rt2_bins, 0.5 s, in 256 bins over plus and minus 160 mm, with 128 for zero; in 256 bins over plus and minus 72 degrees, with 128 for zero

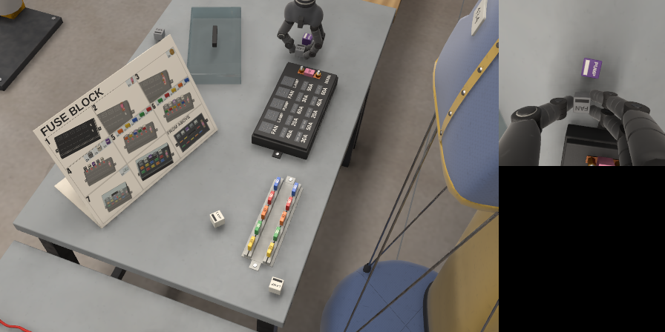R 437 -576 38, -1 0 -100, -99 16 1, 23, tips 0 -24 176, 15 22 178, -15 22 178. Base. Camera 462 738 1251, 6 -58 -81, -99 -10 0

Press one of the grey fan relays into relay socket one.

0 129 132 164 128 128 125 242 128 127 129 128 130 129 128 130 129 128 128 128
